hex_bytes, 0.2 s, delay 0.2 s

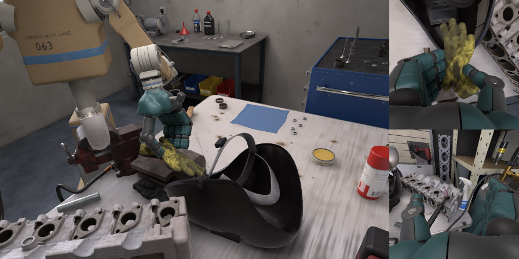R -757 319 508, 61 14 -78, -78 -7 -63, 156, tips 0 -96 181, 43 93 184, 14 93 184, -14 93 184, -43 93 184. L -126 450 642, 11 95 -30, -61 -17 -78, 43, tips 0 36 180, 43 -33 184, 14 -33 184, -14 -33 184, -43 -33 184. Camera 673, -5 53 85, 100 9 0

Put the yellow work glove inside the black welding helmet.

8047FC7FA8008008000008008008008008008008008008008008008008008008007FF7FC7FC800800800D14800800800800800800800800800800800800800800800
